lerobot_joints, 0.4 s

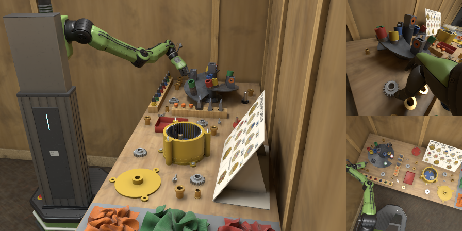R joints 29 50 56 -102 132, 390 -693 79, 16 -35 -92, -91 -41 0, 47, tips 15 5 124, 15 89 125, 6 44 74, -10 40 66. Torso joints 670. Base. Camera -1638 -732 782, 90 6 -44, 5 -100 -2
{"j1.pos": 28.7, "j2.pos": 49.7, "j3.pos": 55.6, "j4.pos": -102.1, "j5.pos": 131.7, "grip.pos": 49, "thumb_x.pos": 15.0, "thumb_y.pos": 4.6, "thumb_z.pos": 124.3, "index_x.pos": 14.5, "index_y.pos": 88.9, "index_z.pos": 125.5, "middle_x.pos": 6.3, "middle_y.pos": 43.9, "middle_z.pos": 74.4, "ring_x.pos": -10.1, "ring_y.pos": 40.4, "ring_z.pos": 65.7, "t1.pos": 670.5, "forward.pos": 0.0, "left.pos": 0.0, "turn_left.pos": 0.0}

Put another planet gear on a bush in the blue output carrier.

{"j1.pos": 25.4, "j2.pos": 49.1, "j3.pos": 52.4, "j4.pos": -87.4, "j5.pos": 125.2, "grip.pos": 49, "thumb_x.pos": 14.9, "thumb_y.pos": 5.4, "thumb_z.pos": 124.2, "index_x.pos": 14.6, "index_y.pos": 89.1, "index_z.pos": 125.5, "middle_x.pos": 6.2, "middle_y.pos": 43.9, "middle_z.pos": 74.2, "ring_x.pos": -10.1, "ring_y.pos": 40.4, "ring_z.pos": 66.2, "t1.pos": 670.5, "forward.pos": 0.0, "left.pos": 0.0, "turn_left.pos": 0.0}
